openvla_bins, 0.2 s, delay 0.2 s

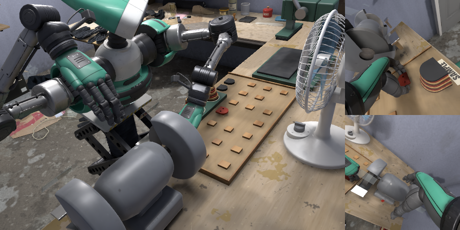R -158 -17 666, 10 82 57, 78 29 -55, 96, tips 15 -12 123, 21 106 124, 4 106 125, -13 107 122, -28 104 102. L 36 92 933, 9 82 56, 62 -49 61, 37, tips 15 -18 124, 24 -70 125, 6 -71 125, -10 -40 66, -22 -39 60. Base. Camera 637, -11 -82 -57

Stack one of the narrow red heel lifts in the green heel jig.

128 128 128 128 128 128 255 128 128 128 128 128 128 128 128 128 128 128 128 128 128 128 126 117 121 128 128 128 52 128 127 128 128 129 127 128 130 127 128 128 127 128 128 127 128 128 128
